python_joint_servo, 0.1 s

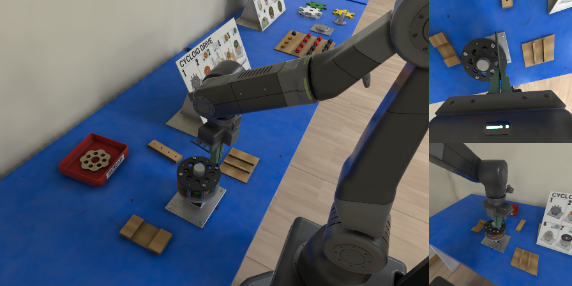R joints 0 17 105 0 58 12, 414 -66 164, 0 0 -100, -20 -98 0, 3. Torso joints 414. Base. Camera 220 444 736, 27 -67 -69, -89 -45 9
arm.servo_j([0.003, 0.289, 1.840, 0.000, 1.014, 0.202])
arm.gripper.move(0.003)
torso.move(0.414)
base.move(0.000, 0.000, 0.000)

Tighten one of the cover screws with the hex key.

arm.servo_j([-0.006, 0.289, 1.842, -0.001, 1.013, -0.156])
arm.gripper.move(0.000)
